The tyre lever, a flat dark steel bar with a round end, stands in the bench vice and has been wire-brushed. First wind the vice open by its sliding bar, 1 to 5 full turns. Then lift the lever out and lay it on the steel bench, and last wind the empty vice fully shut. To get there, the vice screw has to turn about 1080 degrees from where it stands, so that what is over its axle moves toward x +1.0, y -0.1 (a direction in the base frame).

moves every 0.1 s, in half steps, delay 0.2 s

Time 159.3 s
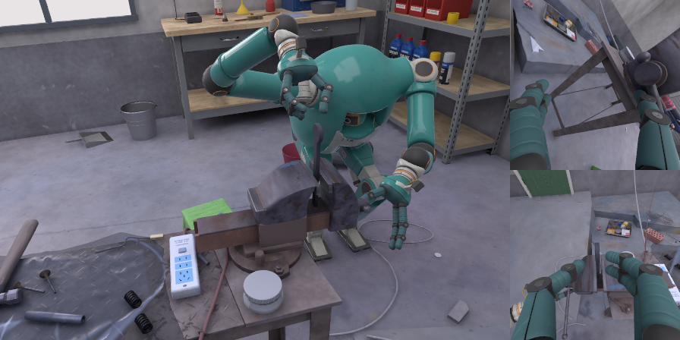C530 R525571433519553417402500478030t500476646i512523647m488523647e468581524 L566647430438535430431433528125t500568648i512426647m488426647e635657531

L520478422t500509496
L521526428
L518556446t500499500e492478491
L508574482t500497501e492516509
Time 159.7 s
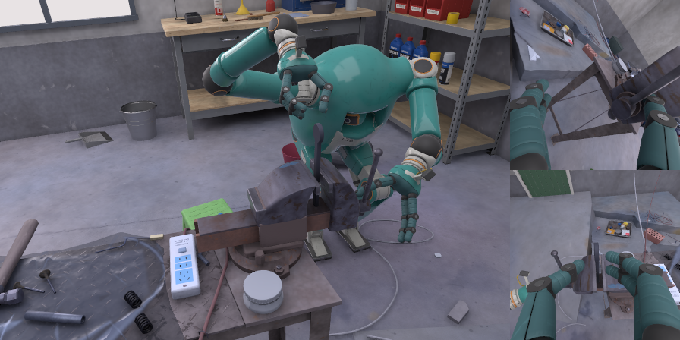C530 R525571434519553417402500478030t500476646i512523647m488523647e468581524 L567634420437535430431434529126t500580643i512426647m488426647e636645522

L497576518t500495502
L490562554t500496502
L482536577t500496502
L478504579
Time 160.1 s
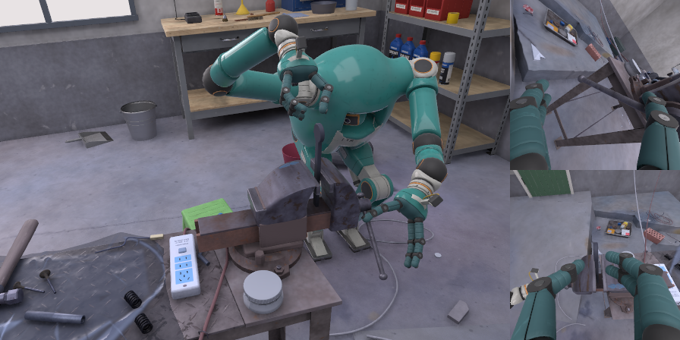C530 R525572433519553417402500478030t500476646i512523647m488523647e468581524 L569648415438535430431434528126t500579644i512426647m488426647e635646523

L477476568
L482460549e486518520
L487460530t500505498
L490472515t500507497
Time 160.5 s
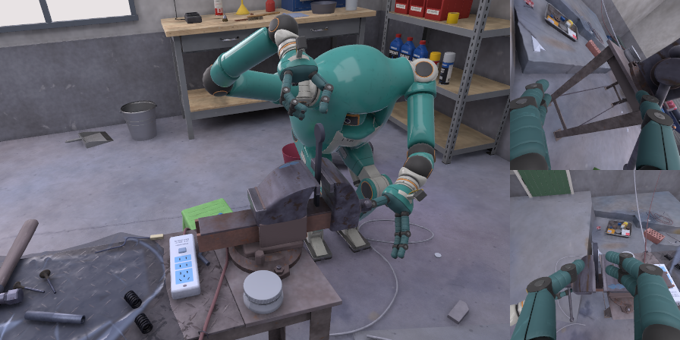C530 R525571433519553417402500478030t500476646i512523647m488523647e468581524 L567651429438535430431433528126t500570647i512426647m488426647e636659532

Lt500508496
Lt500510496
Lt500510496
L495488503t500511496
